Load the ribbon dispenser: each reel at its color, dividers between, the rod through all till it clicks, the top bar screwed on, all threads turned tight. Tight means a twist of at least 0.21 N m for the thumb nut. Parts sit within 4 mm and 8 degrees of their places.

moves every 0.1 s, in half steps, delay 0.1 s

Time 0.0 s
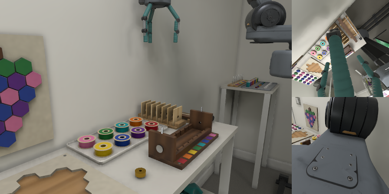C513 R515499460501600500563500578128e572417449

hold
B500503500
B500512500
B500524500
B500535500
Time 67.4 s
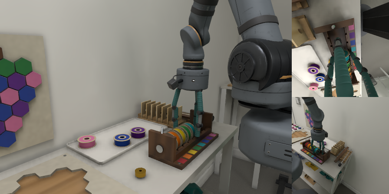C513 R540569411500600500599500485075e552447380

R498444501506490500500
R494428500511482501500
R475428500515474499500
R449440500518468498500
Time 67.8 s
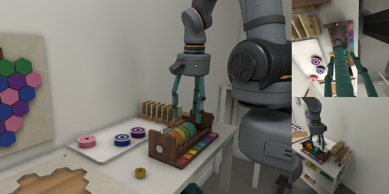C513 R539555411499600506600501495075e555443369

R420464499520466496500
R398486496520464496500
R389506495520464496500
R387518495520466496500
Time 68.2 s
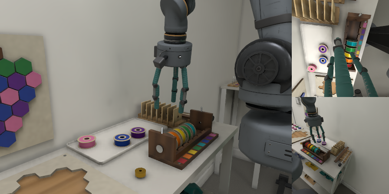C513 R521549411499598521598496521075e554442360

R388534493522466495500
R392546493522466495500
R401548493519468494500
R412546495517470494500
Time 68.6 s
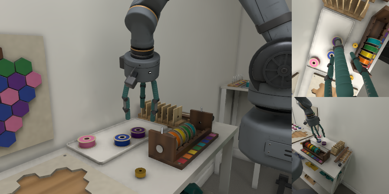C513 R497557410498594535589486543075e539448361

R434536499513478496500
R460524499510486499500
R481510500
hold
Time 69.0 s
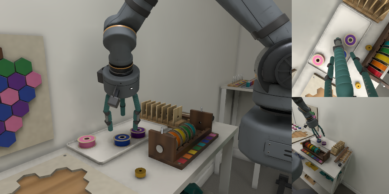C513 R485563409496590543581478554075e527456361

hold
hold
R500502500
hold
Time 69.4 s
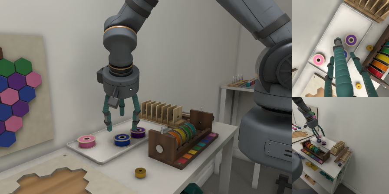C513 R484563409495590543582479554075e527456360

hold
hold
R500512500
R500526500
R500536500
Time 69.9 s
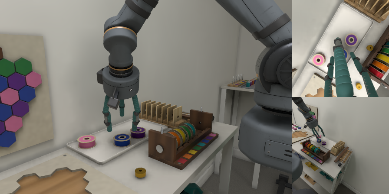C513 R484564409495590543582479554075e526457361

R500542500
R499534498500498500500
R500520500
R500508500
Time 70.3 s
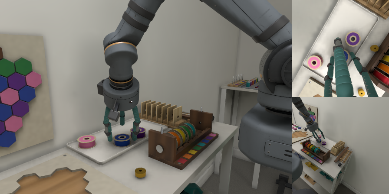C513 R484573409495590543581478554075e523461362

hold
hold
R500500500500500500490
hold
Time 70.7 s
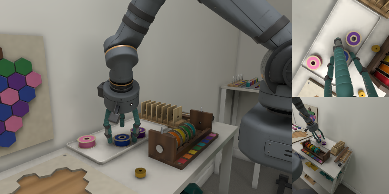C513 R484574409495590543581478554075e523462362

hold
hold
R500500500500500500495
hold
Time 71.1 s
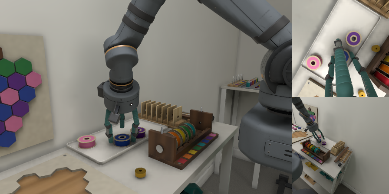C513 R484574409495590543581478554068e523462362

hold
R500496500
R502492499
R507480502498502501500
R515466508496506501500
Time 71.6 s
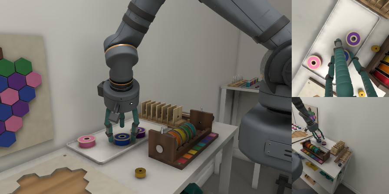C513 R484573409495590543581478554067e523462362

R533448517492512503500
R553434527489518504500
R570426534485522507500
R582428538482526508500
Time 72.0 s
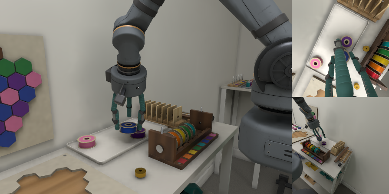C513 R491562413496592539586483548067e531453364

R592440541481528506500
R596456542482528504500
R602474546482530504500
R607490551482530504500
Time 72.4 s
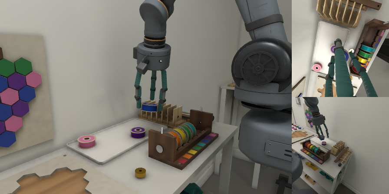C513 R511549421497596527595494532067e547444367

R612498552482530502500
R612500552484530501500
R611500550483528499500
R611502548483528499500
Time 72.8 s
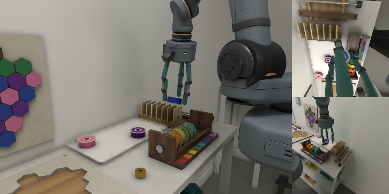C513 R534547432498599515599500510067e553442375

R597508544485528499500e515510565
R581512536487524498500e514514563
R556514522491516499500
R530514513496510499500
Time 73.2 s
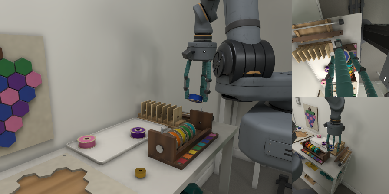C513 R553548441499600503600501492067e557444390

R510508505
R503502501499502498500
hold
hold
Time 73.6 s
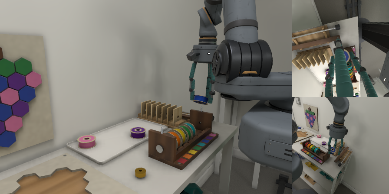C513 R559550443500600500599500485067e559444394

hold
hold
hold
R497508499
R496518495
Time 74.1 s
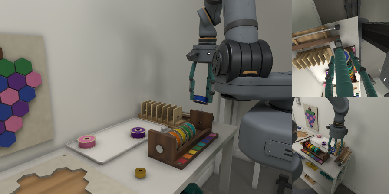C513 R559550443500600500599500485067e558445394

R494530494
R494538494
R496540495
R496538493
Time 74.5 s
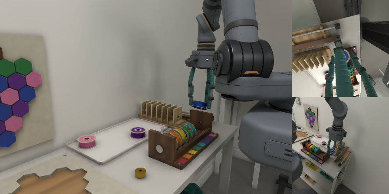C513 R558557442500600499599500485067e558446397

R492532490
R489528487
R487518485
R489510487
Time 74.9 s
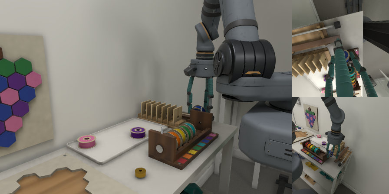C513 R557564440500600500599500485068e558448400

R492504488
hold
R496494493496500501500
R499480498
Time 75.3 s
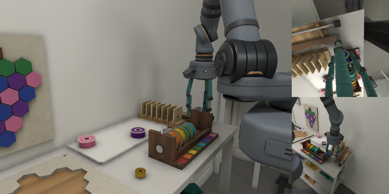C513 R556565440500600501599500485067e557448399

R503448503
R506418506
R506406504
R500410494
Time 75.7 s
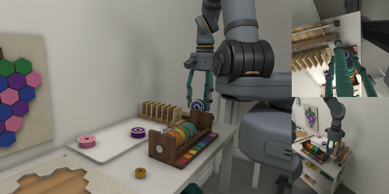C513 R557555440499600500599500485067e558445394

R484438465
R467470437
R457490421
R456500418
